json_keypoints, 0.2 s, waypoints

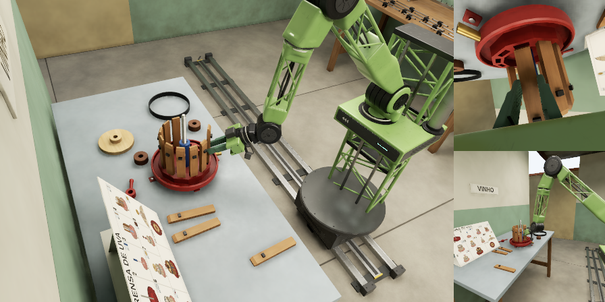R 846 -170 927, 68 -51 -52, 60 80 0, 29. Base. Camera 1349 596 1819, -44 -57 -70, -83 56 7
{"arm": {"points": [763.6, -108.0, 989.0, 831.2, -189.0, 926.9, 860.4, -150.2, 927.0]}, "base": [0.0, 0.0, 0.000]}

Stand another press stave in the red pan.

{"arm": {"points": [765.5, -109.4, 984.6, 837.3, -184.9, 922.6, 858.2, -157.1, 922.7]}, "base": [0.0, -0.2, 0.000]}
